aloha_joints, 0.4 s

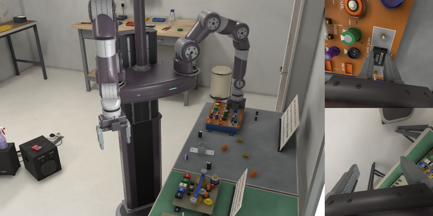R joints 16 20 21 128 0 11 -16, 320 -260 245, 0 0 -100, 0 100 0, 94. L joints 82 39 59 81 -18 0 -107, 100 476 53, 0 0 -100, 69 73 0, 25. Torso joints 909. Base. Camera 1322 -489 938, -81 35 -47, 40 91 -1
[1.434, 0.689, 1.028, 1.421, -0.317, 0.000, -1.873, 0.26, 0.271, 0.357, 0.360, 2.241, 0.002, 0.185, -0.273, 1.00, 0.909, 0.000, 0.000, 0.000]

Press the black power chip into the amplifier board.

[1.433, 0.689, 1.024, 1.423, -0.317, 0.003, -1.873, 0.40, 0.271, 0.358, 0.360, 2.240, 0.002, 0.184, -0.273, 1.00, 0.910, 0.000, 0.000, 0.000]
